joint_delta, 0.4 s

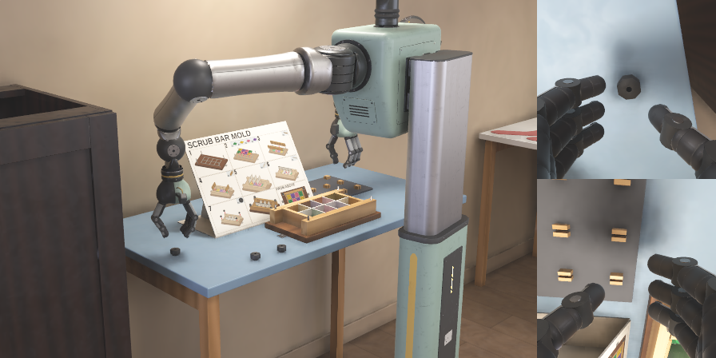R joints 104 63 -125 131 -68 -10 -24, 366 -299 969, 0 0 -100, -100 2 0, 36, tips 0 -28 145, 23 26 147, 0 26 146, -23 26 147. L joints 95 65 -123 101 -62 -3 2, 455 413 911, -1 0 -100, 54 84 -1, 36, tips 0 28 145, 23 -26 146, 0 -26 146, -23 -26 146. Torso joints 847. Base. Camera -950 1811 1638, 59 -76 -28, -79 -61 -1

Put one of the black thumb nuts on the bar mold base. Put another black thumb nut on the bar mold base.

R479432538376505556582501t500501500i500499500m500499500r500500500 L475496513482509498594501t500500501i500499500m500500500r500500500 B500500500
